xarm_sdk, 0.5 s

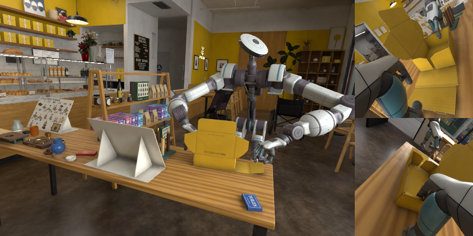R 741 -170 61, 4 -8 -100, -5 100 -8, 47, tips 21 12 153, 21 104 155, 8 54 93. L 676 231 55, 19 -18 -97, -73 64 -26, 31, tips 27 -24 138, 23 -95 140, 9 -54 92. Base. Camera 1881 376 530, -84 -49 -21, -51 86 4
right.set_servo_cartesian([741.0, -169.9, 60.9, -175.3, 1.9, -177.2])
right.set_gripper_position(336)
right.move_thumb(21.5, 11.8, 153.5)
right.move_index(21.3, 104.3, 154.9)
right.move_middle(8.2, 54.2, 92.6)
left.set_servo_cartesian([676.1, 230.9, 54.7, -165.0, -0.5, -131.5])
left.set_gripper_position(218)
left.move_thumb(26.6, -23.9, 137.7)
left.move_index(23.4, -95.4, 140.4)
left.move_middle(8.5, -54.2, 92.5)
base.move(0.0, 0.0, 0.0)

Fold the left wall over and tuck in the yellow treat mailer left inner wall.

right.set_servo_cartesian([738.9, -173.3, 35.1, -171.8, -0.3, -177.2])
right.set_gripper_position(339)
right.move_thumb(21.4, 11.1, 153.5)
right.move_index(21.3, 102.2, 154.1)
right.move_middle(8.6, 56.7, 97.3)
left.set_servo_cartesian([679.8, 231.0, 10.8, -168.8, -0.4, -128.9])
left.set_gripper_position(242)
left.move_thumb(24.0, -21.0, 138.4)
left.move_index(23.2, -95.7, 139.9)
left.move_middle(8.6, -54.2, 92.6)
